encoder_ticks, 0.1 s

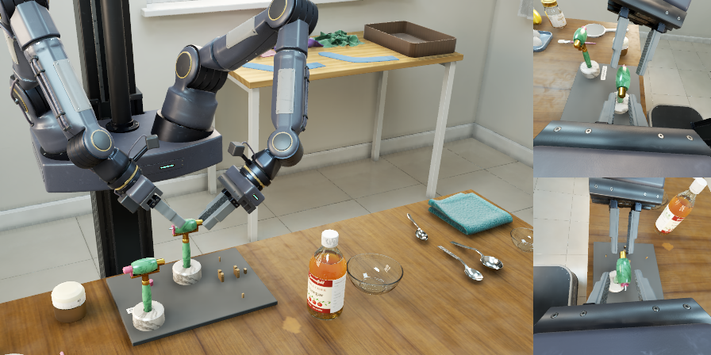R joints -13 43 -11 106 60 31 37, 494 -19 155, 19 64 -74, 97 0 25, 40. L joints 12 51 10 94 36 45 56, 502 47 140, -1 -80 -60, -100 1 0, 20. Torso joints 525. Base. Camera 1553 -327 794, -81 39 -45, 43 90 2
1894,2537,1924,3257,2730,2399,2464,40,2190,2630,2167,3115,2455,2565,2688,20,525,0,0,2048

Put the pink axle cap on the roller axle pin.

1895,2463,1929,3351,2723,2296,2360,40,2281,2680,2225,3096,2500,2620,2600,20,525,0,0,2048
